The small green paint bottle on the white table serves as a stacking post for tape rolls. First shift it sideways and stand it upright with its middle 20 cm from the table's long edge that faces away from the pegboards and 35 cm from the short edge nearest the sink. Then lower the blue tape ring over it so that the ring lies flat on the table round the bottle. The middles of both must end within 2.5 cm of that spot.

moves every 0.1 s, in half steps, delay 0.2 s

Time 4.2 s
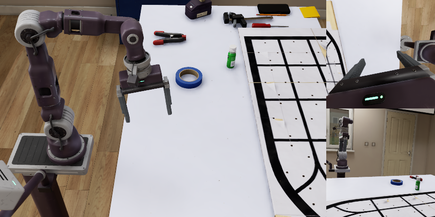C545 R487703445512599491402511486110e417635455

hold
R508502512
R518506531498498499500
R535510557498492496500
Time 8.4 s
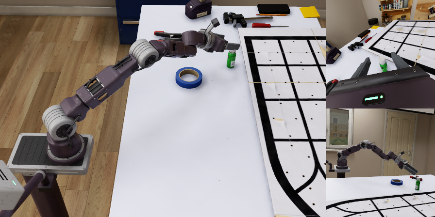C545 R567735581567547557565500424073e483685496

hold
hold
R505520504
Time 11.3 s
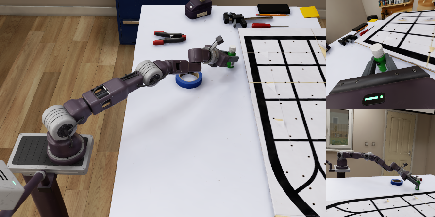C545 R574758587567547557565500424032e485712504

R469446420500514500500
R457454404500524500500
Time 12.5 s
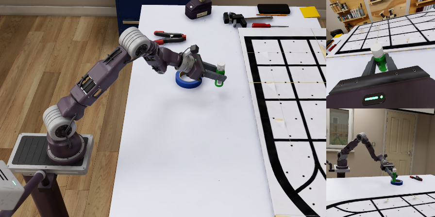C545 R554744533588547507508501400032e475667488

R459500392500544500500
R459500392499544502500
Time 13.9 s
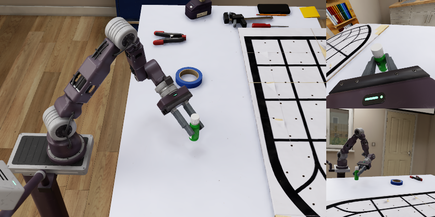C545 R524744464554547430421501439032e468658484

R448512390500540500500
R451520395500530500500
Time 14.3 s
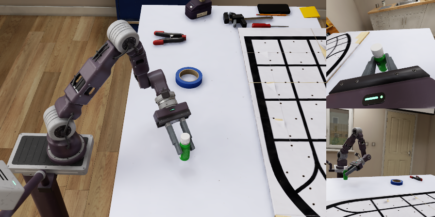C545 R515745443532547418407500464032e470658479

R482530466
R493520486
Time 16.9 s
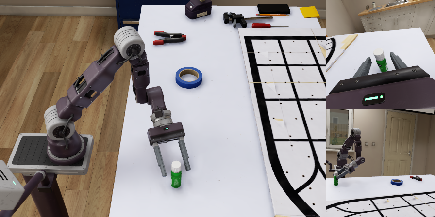C545 R507749430525547415404500472066e472658475

R506450590500474503500
R511480606500466503500
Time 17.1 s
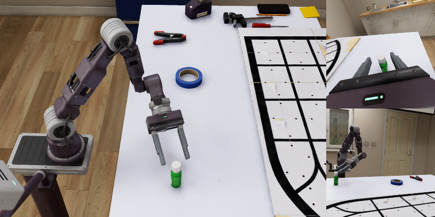C545 R507737436527548417405500469066e461649475

R513500615502460504500
R513508615500458506497
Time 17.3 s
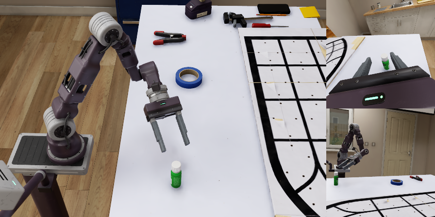C545 R507733443532549419407499463066e458648475

R513514615502458504500
R515518617503458505500
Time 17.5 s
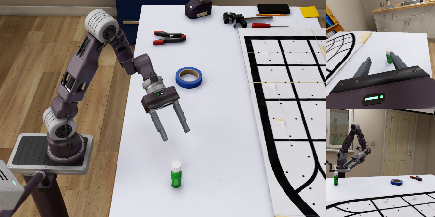C545 R508733454542549424413499451066e456648479

R513518618505458507500
R513518618503458505495e504512522
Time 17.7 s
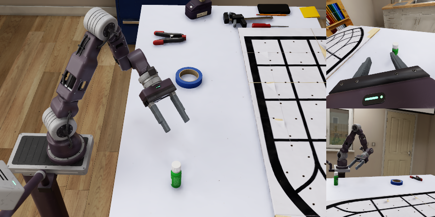C545 R510734466552550431421497439066e455649482

R512520617505458504500
R510520618505458504500
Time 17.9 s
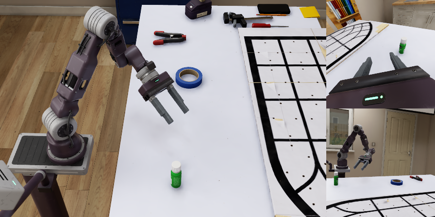C545 R511736477560552439430496428063e454649485

R510520618503456505500
R511520621503456505497
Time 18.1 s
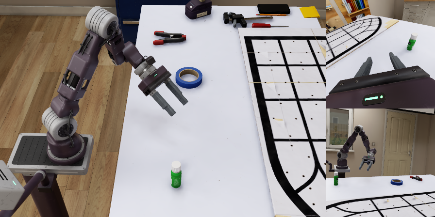C545 R512737489567553448441496419061e455651487

R510522618503456505500
R508522619505456507500
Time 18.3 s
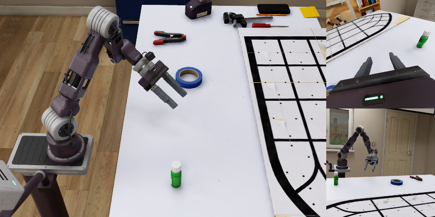C545 R513740504574555462457496410057e456653491

R506520620506456505500
R506520620505458504496
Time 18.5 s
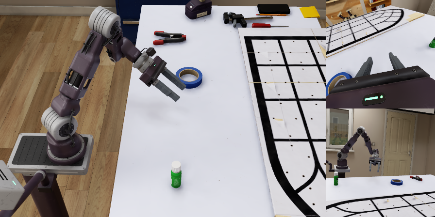C545 R514742515578557473470496405058e457655493

R506522620503458505500
R506522620503456505500
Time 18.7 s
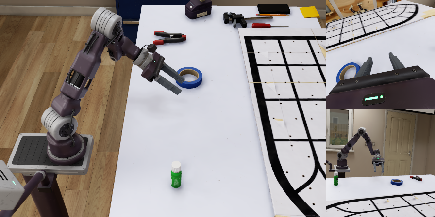C545 R515743524579558482481496402058e457656494

R505520622505456504500
R505520622505460504496
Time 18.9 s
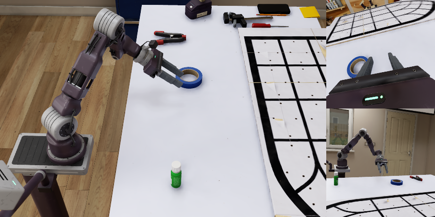C545 R515745536580560494494497400054e459659497

R506520614505468504500
R505520603503476503500
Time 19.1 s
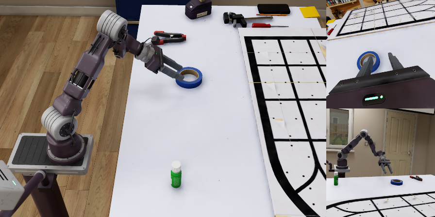C545 R516748551579561508512498401049e461663500

R502516579
R502510552502494501500
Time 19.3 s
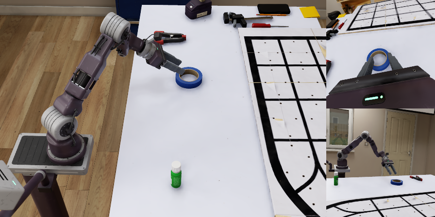C545 R517749562577562516522499402050e463667504

R502506528
hold
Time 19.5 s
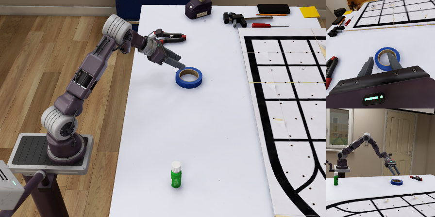C545 R517751569576562519525499403050e463670507

hold
hold
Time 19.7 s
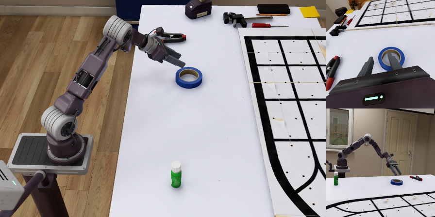C545 R517751571575563520526500403050e463671508

R517508505e515514498
R535518509
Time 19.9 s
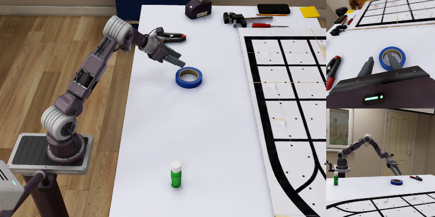C545 R517751571575563520526500403050e463671508

R539536510
R530550508
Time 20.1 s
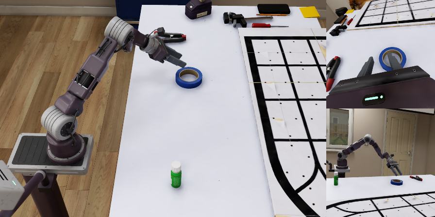C545 R519752572575563520526500403050e464672507

R517550505
R506540502
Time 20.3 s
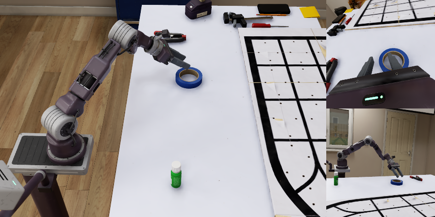C545 R523758573575563520526500403050e467678509

R500532500
R500528500
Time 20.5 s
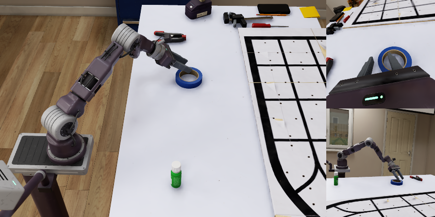C545 R524761573575563520526500403050e468680510

R500516500
hold
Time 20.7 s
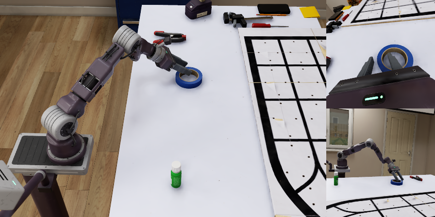C545 R524764573575563520526500403050e469682511

hold
R500500500
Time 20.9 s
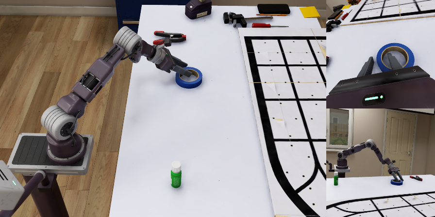C545 R524766573575563520526500403050e469683511

hold
R500500500500500500460
R500500500500500500460
R500500500500500500460
hold
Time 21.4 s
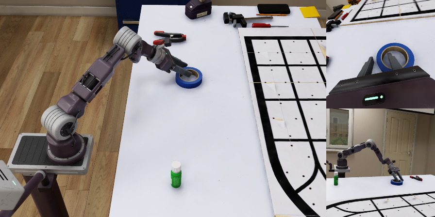C545 R524766573575563520526500403050e469683511

R500500500500500500464
hold
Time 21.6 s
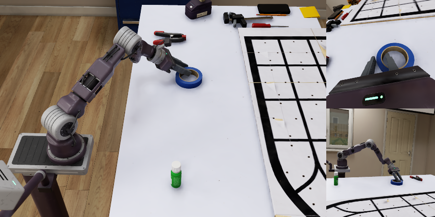C545 R524766573575563520526500403022e469683511

hold
hold
R500480497
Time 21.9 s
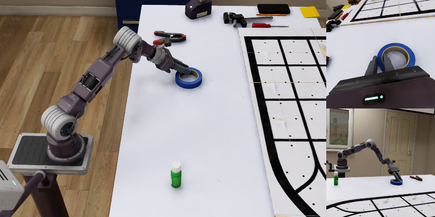C545 R524766573575563520526500403022e469683511

R499458492
R499432470500504500500
R499418446500512500500
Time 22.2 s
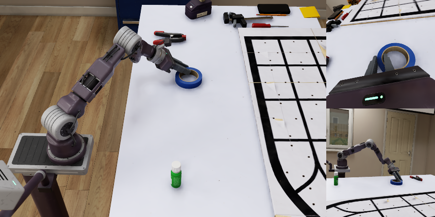C545 R524764573575563520526500403022e469683511

R501420421500520500500
R501432405498528499500
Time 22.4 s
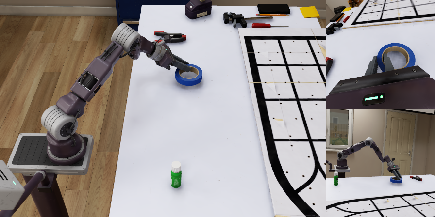C545 R524756570576563519524500403022e467673506

R502444392498534499500e479446457
R500452385498538499500
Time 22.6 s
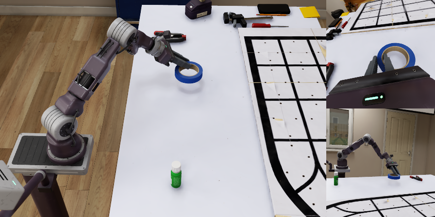C545 R524750564576563516520501402022e465670503

R498460381497538500500
R498466378497538500500
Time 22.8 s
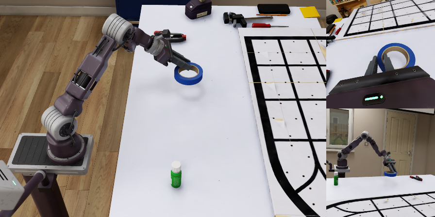C545 R524744554578562508509501400022e463664499

R499470377497540500500
R498474375500540500500
